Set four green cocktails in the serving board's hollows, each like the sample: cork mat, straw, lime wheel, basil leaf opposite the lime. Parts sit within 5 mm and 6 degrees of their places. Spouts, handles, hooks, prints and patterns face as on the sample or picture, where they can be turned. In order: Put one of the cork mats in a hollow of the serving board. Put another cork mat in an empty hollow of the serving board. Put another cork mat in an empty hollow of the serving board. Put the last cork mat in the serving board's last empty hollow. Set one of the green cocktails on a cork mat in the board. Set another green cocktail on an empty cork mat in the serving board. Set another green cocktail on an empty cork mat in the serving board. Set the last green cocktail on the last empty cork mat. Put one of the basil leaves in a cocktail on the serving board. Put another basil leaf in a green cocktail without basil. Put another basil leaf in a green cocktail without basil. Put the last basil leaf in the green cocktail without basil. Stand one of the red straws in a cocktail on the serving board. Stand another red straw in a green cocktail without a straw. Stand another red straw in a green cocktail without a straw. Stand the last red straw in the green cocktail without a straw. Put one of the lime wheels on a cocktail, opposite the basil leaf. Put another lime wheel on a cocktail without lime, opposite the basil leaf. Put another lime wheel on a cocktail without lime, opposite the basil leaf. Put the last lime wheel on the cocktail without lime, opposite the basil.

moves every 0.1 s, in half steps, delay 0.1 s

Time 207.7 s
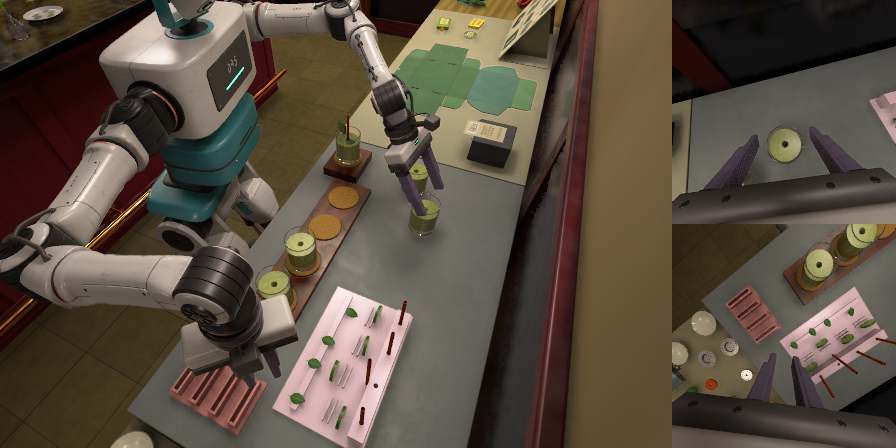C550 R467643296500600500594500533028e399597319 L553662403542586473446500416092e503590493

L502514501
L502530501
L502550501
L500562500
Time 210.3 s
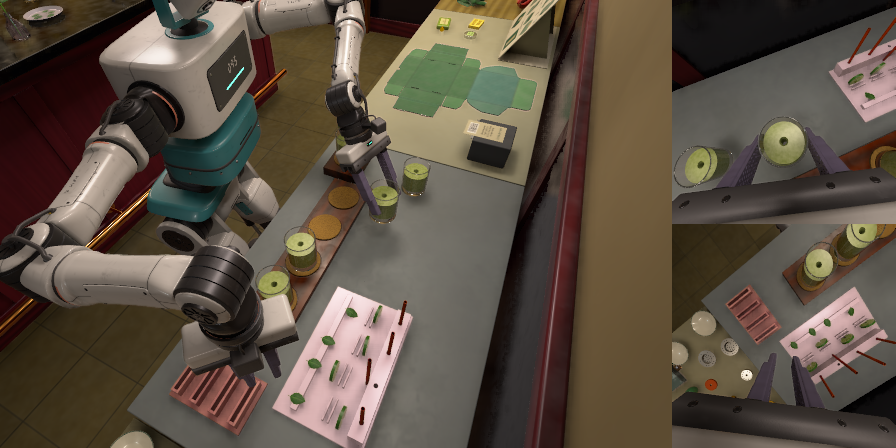C550 R467643297500600500594500533028e399597319 L523663403538586467433501426071e503585497

L390506497499518502500e495488491
L392510496500518500500
L401512495502516501500
L415512495501512503500
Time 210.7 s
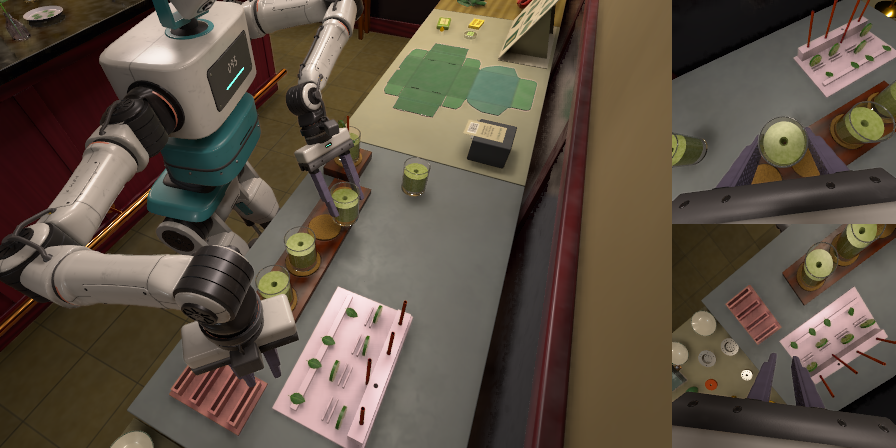C550 R467643296500600500594500533028e399597319 L500664402533586462424501435071e502582495

L442512493499510502500
L468510492500506500500
L489508495
L500506496
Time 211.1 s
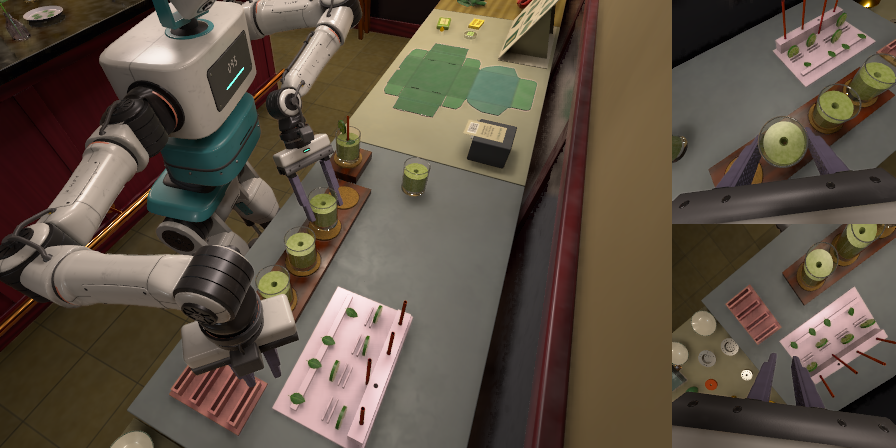C550 R467643297500600500594500533028e399597319 L489667400530587460420500440071e501584491

hold
hold
hold
L499508502
L499518502e501504498
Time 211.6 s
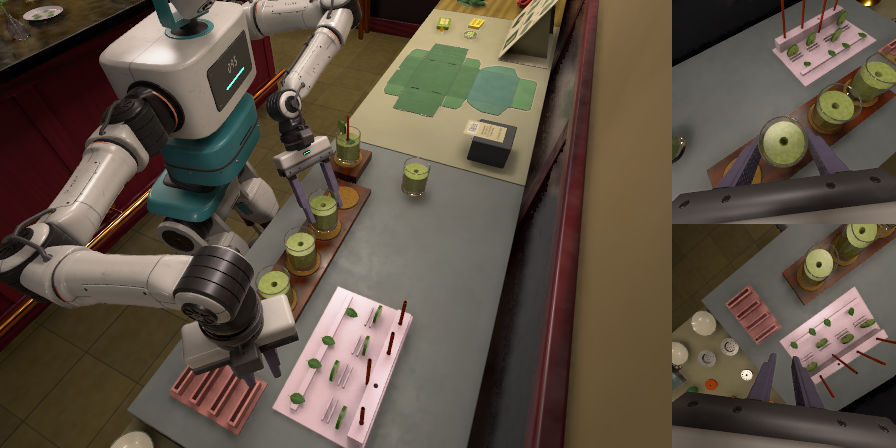C550 R467643296500600500594500533028e399597319 L489667400530587460420500440071e501584490

L499518502
L500514500500500500520
hold
hold
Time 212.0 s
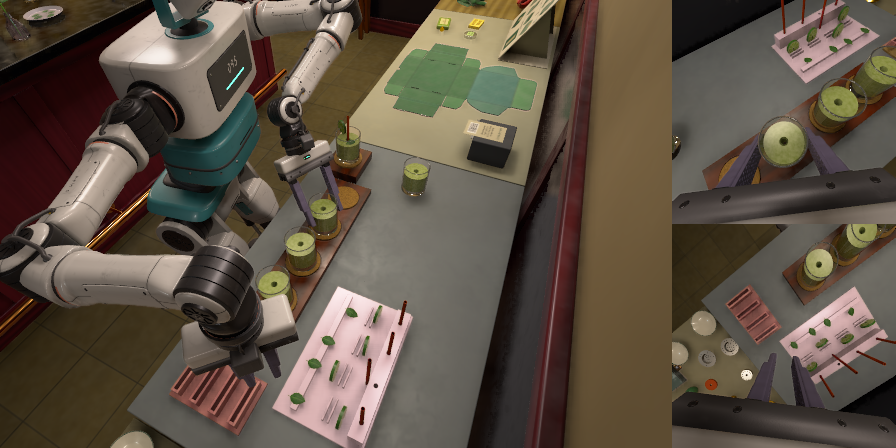C550 R467643296500600500594500533028e399597319 L489671400530587460420500440071e501586489

hold
L500498500
L500484500
L500466500
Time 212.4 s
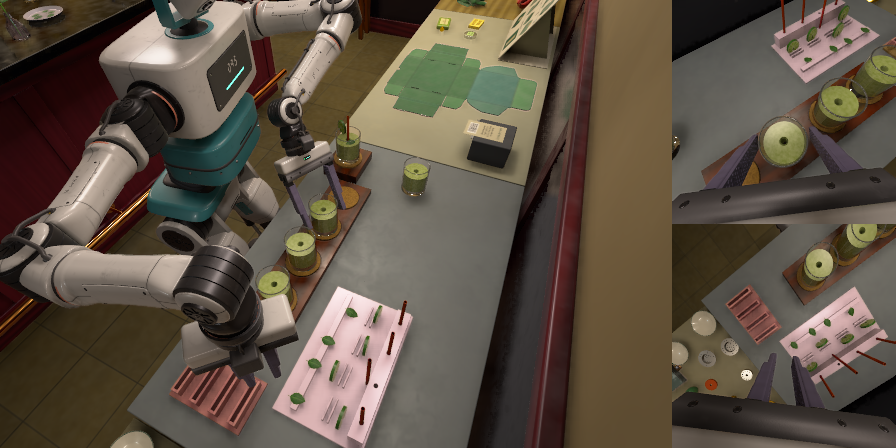C550 R467643296500600500594500533028e399597319 L489671400530587460420500440091e501586489

L500440500
L503420503e494454519
L515420511502498501500e494454528
Re500494500 L532434521503496503500e499466537
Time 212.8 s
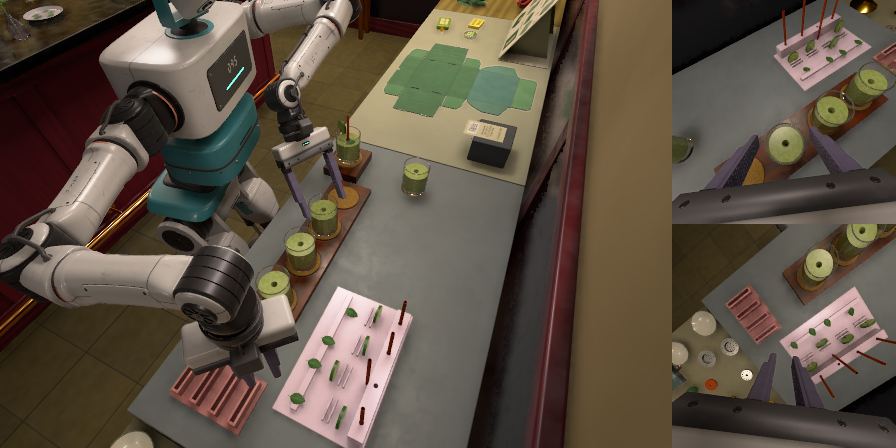C550 R467643296500600500594500533028e399597319 L489659400530587460420500440091e500579492

L554460535506492507500e506484546
L574482546508488510500e511500553
L585498556510486511500e511508553
L589502560511486509500
